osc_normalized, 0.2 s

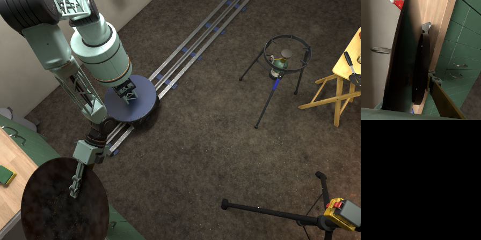R -503 -764 1002, -83 -37 -42, 39 16 -91, 17. Base. Camera -124 -1192 1981, 18 37 -91, 78 -61 -10

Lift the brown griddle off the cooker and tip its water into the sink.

[0.028, 0.011, -0.086, -0.047, 0.111, -0.003, 1.00, 0.000, 0.000, 0.000]
